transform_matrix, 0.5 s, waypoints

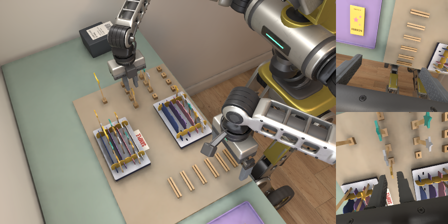R 497 -223 131, 0 0 -100, -100 1 0, 20. L 404 207 221, 0 0 -100, -2 -100 0, 110. Base. Camera 684 481 920, -24 -55 -80, -88 47 -6
right matrix: -0.011 -1.000 -0.001 0.497 -1.000 0.011 0.004 -0.223 -0.004 0.001 -1.000 0.131; gripper: 0.020
left matrix: 1.000 -0.017 0.003 0.404 -0.017 -1.000 -0.002 0.207 0.003 0.002 -1.000 0.221; gripper: 0.110
base: 0.000 0.000 0.000

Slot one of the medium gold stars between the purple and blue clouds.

right matrix: -0.012 -1.000 -0.001 0.497 -1.000 0.012 0.004 -0.225 -0.004 0.001 -1.000 0.085
